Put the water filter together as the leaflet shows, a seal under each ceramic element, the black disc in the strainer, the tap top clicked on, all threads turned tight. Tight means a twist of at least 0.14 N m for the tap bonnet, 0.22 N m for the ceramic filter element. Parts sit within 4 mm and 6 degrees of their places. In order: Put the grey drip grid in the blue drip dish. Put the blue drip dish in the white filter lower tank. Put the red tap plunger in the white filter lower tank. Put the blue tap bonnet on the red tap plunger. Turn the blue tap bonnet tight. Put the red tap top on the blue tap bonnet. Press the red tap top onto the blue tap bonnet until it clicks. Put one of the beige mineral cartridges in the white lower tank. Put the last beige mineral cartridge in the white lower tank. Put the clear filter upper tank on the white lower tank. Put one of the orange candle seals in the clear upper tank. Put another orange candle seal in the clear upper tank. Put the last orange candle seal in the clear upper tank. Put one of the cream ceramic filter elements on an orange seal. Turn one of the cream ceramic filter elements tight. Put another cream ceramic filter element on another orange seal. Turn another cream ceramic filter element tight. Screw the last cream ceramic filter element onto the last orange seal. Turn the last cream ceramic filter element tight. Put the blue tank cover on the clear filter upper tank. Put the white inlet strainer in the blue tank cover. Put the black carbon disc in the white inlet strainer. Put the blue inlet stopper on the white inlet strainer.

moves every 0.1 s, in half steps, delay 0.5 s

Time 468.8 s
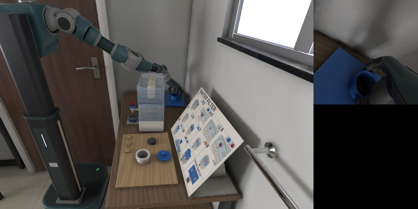C530 R531652543501600499599499488058t516514624i524586626m506587625r490543556l478542551e457573484

hold
hold
hold
R498494501500500500500
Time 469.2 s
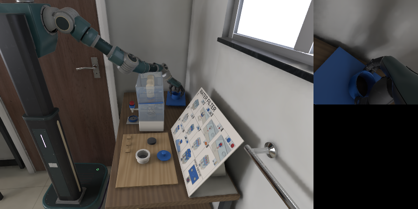C530 R533649542502600500599498488058t516514624i524586626m506587625r490543556l478542551e455574485

R499488504
R499484504
R495484503
hold
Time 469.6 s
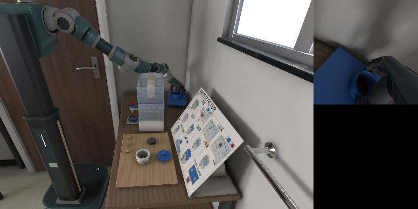C530 R534648542503600501599498488058t516514624i524586626m506587625r490543556l478542551e456574485

R499492498
hold
hold
R497494497
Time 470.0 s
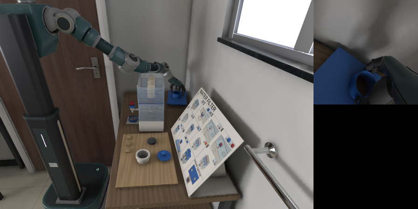C530 R534647543502600501599498488058t516514624i524586626m506587625r490543556l478542551e456574484

R497486497e500488506
R496470499e500472508
R496454499e500458506
R497444497e501454502
